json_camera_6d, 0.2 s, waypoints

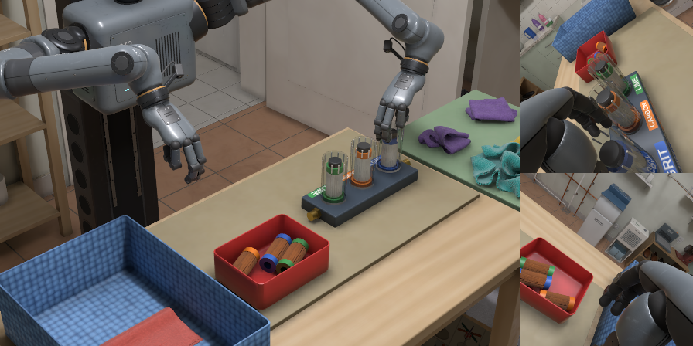R -151 -10 1706, 1 84 54, 65 41 -65, 48, tips 17 14 124, 26 79 125, 6 79 125, -13 40 66. L 307 -106 2024, 1 84 55, 55 -46 70, 67, tips 17 -5 124, 27 -88 125, 6 -88 125, -13 -40 66. Base. Camera 1990, -1 -84 -54
{"right": {"position": [-0.151, -0.010, 1.706], "rotation": [0.764, -0.352, 0.541, 0.645, 0.405, -0.647], "gripper": 0.048, "thumb": [0.017, 0.014, 0.124], "index": [0.026, 0.079, 0.125], "middle": [0.006, 0.079, 0.125], "ring": [-0.013, 0.040, 0.066]}, "left": {"position": [0.307, -0.106, 2.024], "rotation": [-0.837, -0.294, 0.461, 0.546, -0.461, 0.699], "gripper": 0.067, "thumb": [0.017, -0.005, 0.124], "index": [0.027, -0.088, 0.125], "middle": [0.006, -0.088, 0.125], "ring": [-0.013, -0.040, 0.066]}, "base": [0.000, 0.000, 0.000]}

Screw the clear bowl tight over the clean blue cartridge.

{"right": {"position": [-0.151, -0.010, 1.706], "rotation": [0.764, -0.352, 0.541, 0.645, 0.405, -0.648], "gripper": 0.048, "thumb": [0.017, 0.014, 0.124], "index": [0.026, 0.079, 0.125], "middle": [0.006, 0.079, 0.125], "ring": [-0.013, 0.040, 0.066]}, "left": {"position": [0.307, -0.106, 2.024], "rotation": [-0.990, -0.067, 0.125, 0.141, -0.541, 0.829], "gripper": 0.067, "thumb": [0.017, -0.005, 0.124], "index": [0.028, -0.088, 0.125], "middle": [0.006, -0.088, 0.125], "ring": [-0.013, -0.040, 0.067]}, "base": [0.000, 0.000, 0.000]}
